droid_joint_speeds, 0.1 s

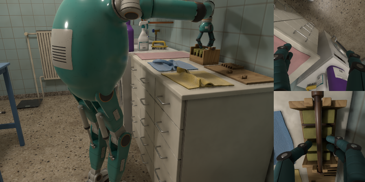R joints 74 56 -49 61 77 -98 53, 573 -374 966, 0 -2 -100, 81 -58 1, 33, tips 0 -26 146, 12 24 147, -12 25 147. L joints 72 80 -49 122 92 -93 -31, 400 272 1030, 14 0 -99, 0 100 0, 126, tips 0 75 145, 12 -74 147, -12 -74 147. Torso joints 486. Base. Camera -716 -889 1133, 72 61 -34, 64 -77 -1

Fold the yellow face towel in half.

[0.00, 0.00, 0.00, 0.00, 0.00, 0.00, 0.00, 0.71, 0.000, 0.000, 0.000, 0.000, 0.000, 0.000, 0.000, 0.000, 0.000, 0.00, 0.00, 0.00, 0.00, 0.00, 0.00, 0.00, 0.00, 0.000, 0.000, 0.000, 0.000, 0.000, 0.000, 0.000, 0.000, 0.000, 0.000, 0.000, 0.000, 0.00]
